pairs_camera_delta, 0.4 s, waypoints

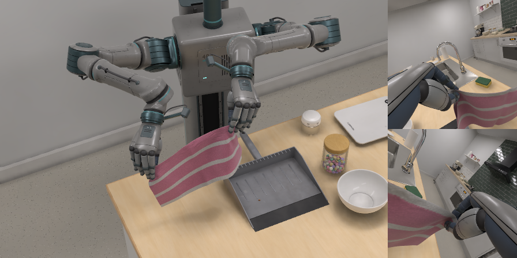R -115 121 1764, 0 92 40, -25 39 -89, 0, tips 19 45 122, 20 59 122, 7 52 125, -12 48 120, -28 51 106. L 103 -5 1742, -22 92 32, -27 -38 89, 0, tips 17 -46 121, 22 -59 122, 3 -47 123, -12 -48 120, -28 -50 106. Camera 1466, -5 -73 -68

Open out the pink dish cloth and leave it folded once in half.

R: position x=-24 y=+12 z=-15 rotation rx=+3.5 ry=-14.2 rz=-1.7 thumb thumb_x=-1 thumb_y=+21 thumb_z=-12 index index_x=+0 index_y=-9 index_z=-3 middle middle_x=-2 middle_y=-12 middle_z=-6 ring ring_x=+0 ring_y=+1 ring_z=+0 little little_x=+0 little_y=+0 little_z=+0 | L: position x=-6 y=+33 z=+36 rotation rx=+3.0 ry=-5.7 rz=+3.1 thumb thumb_x=+1 thumb_y=-21 thumb_z=-11 index index_x=-1 index_y=+11 index_z=-2 middle middle_x=+2 middle_y=+6 middle_z=-3 ring ring_x=+0 ring_y=+0 ring_z=+0 little little_x=+0 little_y=+0 little_z=+0
